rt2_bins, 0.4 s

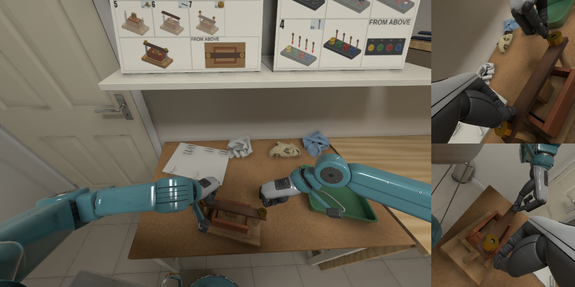R 384 -117 146, 1 0 -100, -4 100 0, 0, tips 13 42 124, 17 49 125, 7 45 63. L 366 76 141, 1 -1 -100, -91 40 -1, 0, tips 27 -49 122, 18 -46 123, 6 -45 63. Base. Head 11 43. Camera 143 15 626, 72 13 -68, 18 -98 0

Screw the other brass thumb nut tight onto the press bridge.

0 128 128 128 128 128 116 254 128 128 128 128 128 128 128 128 128 128 128 128 128 128 128 255 128 128 128 128 128 128 128 128 128 128 128 128 128 128
